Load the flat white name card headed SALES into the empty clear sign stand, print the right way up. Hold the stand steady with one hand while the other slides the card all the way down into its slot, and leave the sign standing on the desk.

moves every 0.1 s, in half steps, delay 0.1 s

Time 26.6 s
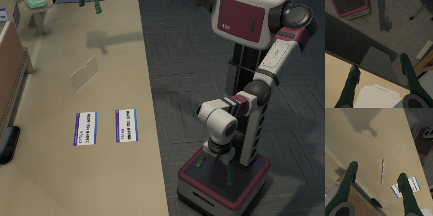C541 R416686636500600500578500438100e479628631 L542728428500600500578500438100e577685477

hold
E507506
E522519
E534528
E531526
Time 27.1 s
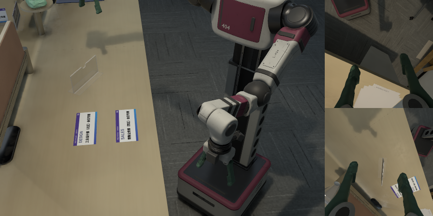C541 R416686636500600500578500438100e479628631 L542728428500600500578500438100e577685477

hold
hold
hold
hold
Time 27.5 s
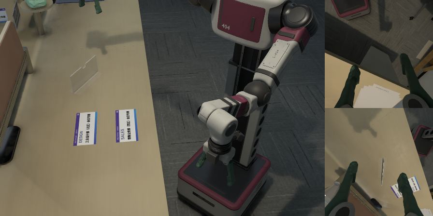C541 R416686636500600500578500438100e479628631 L542728428500600500578500438100e577685477

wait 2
R506520475492486498460 L482492482483510502460
R510542447484470497460 L461484463466520507460
R514558427479458495460 L449478454457526509460
R515566415472452496500 L443474451453528508460
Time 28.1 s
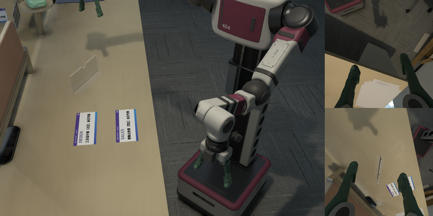C541 R418690630502600495584496447100e479630632 L538726424497599488573493432098e576685479

R518568408471450500500 L443470451451528508460
R521566404471452504460 L442468455449528507460
R525564405470452508460 L444466457449530507460
R525562407469452512460 L445464461449530507460
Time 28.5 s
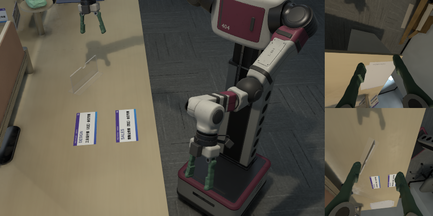C541 R421705611508597476598488483082e478641634 L526720414486588455559471424065e572685483

R525562405470454514460 L446462466448530505464
R527562404469454518460 L447462472448530505500
R529558404471456520465 L447460478450530505500
R531556406470458524500 L450460485450530505500
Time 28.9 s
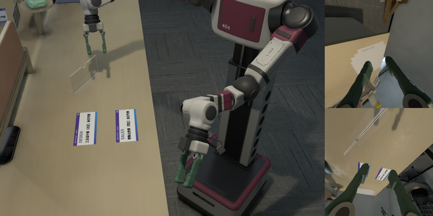C541 R427719590510590458598498521046e479655633 L514712407470566431543445429029e571688488

R533552405469460528500 L453460492452532506500
R533550405471462530500 L453458500452534504500
R535548407472464535500 L455456509452534504500
R537546408471466537500 L455458517454534502500
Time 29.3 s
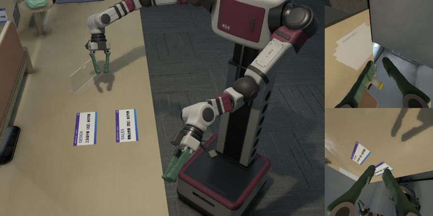C541 R435733566508580440582529550020e483676630 L501702405448534421528420447020e572691491

R539542408471470539500 L457458527454536502500
R537538414473472539500 L460460532459538501500
R531526435481480533500 L471470528469532499500
R522516456487488524500 L483478521477522501500
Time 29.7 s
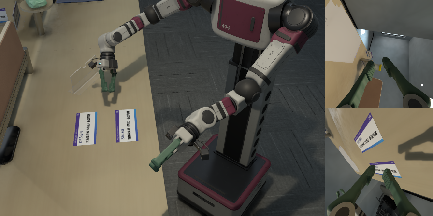C541 R443741548503569428559557557020e490689625 L493694410430512430518407467020e574693491

R518514465489492520500 L487484520484516500500e495504513
R516514467490492518500 L485484519486516499500e492504517
R515512469492492517500 L480486524486518499500
R510506482495496511500 L486492517490512498500
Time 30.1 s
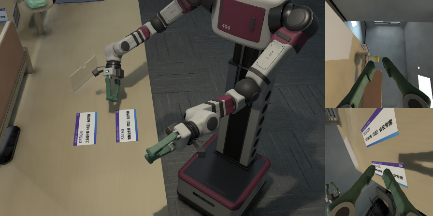C541 R447744539498562422544571555020e496697621 L490690414421502439515404478020e573694493

R506502493 L497496505496504499500
hold
L500500500
hold
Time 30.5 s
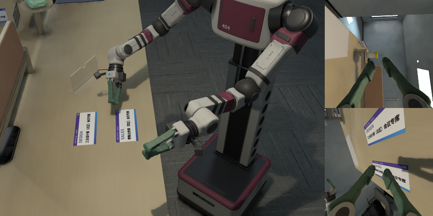C541 R448745537497560420539574555020e498699619 L488688416418499443513403482020e574694493

R501500496500498502500 L500498502498502500500
R511508476495494515500 L492490517488512497500
R527516453488492528500 L482480533480522498500
R533516442486490534500 L478472544474530498500
